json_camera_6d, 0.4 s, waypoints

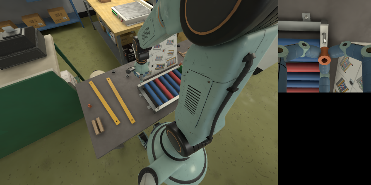R 12 -101 645, -1 49 87, -4 -87 49, 13, tips 0 -15 132, 13 7 132, -12 7 132. Base. Head -31 60. Camera 645, 0 -50 -87
{"arm": {"position": [0.012, -0.101, 0.645], "rotation": [-0.999, 0.030, -0.026, -0.039, -0.869, 0.494], "gripper": 0.013, "thumb": [0.000, -0.015, 0.132], "index": [0.013, 0.007, 0.132], "middle": [-0.012, 0.007, 0.132]}, "base": [0.000, 0.000, 0.000], "head": [-0.539, 1.050]}

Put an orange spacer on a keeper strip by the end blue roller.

{"arm": {"position": [0.012, -0.091, 0.663], "rotation": [-0.999, 0.035, -0.017, -0.039, -0.868, 0.496], "gripper": 0.000, "thumb": [0.000, -0.012, 0.130], "index": [0.008, 0.004, 0.128], "middle": [-0.006, 0.004, 0.128]}, "base": [0.000, 0.000, 0.000], "head": [-0.537, 1.050]}
